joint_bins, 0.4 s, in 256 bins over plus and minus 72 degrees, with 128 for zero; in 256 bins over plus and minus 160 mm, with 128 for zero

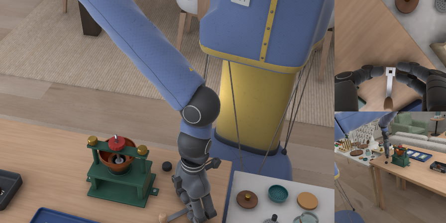R joints 108 13 -124 101 -58 12 122, 732 20 3, -1 0 -100, 59 81 0, 28, tips 0 -26 159, 15 24 160, -15 24 160. Torso joints 580. Camera 1332 227 925, -68 -31 -67, -41 91 0

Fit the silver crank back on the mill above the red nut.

128 128 128 128 128 128 128 36 128 130 128 128 126 128 128 125 128 128
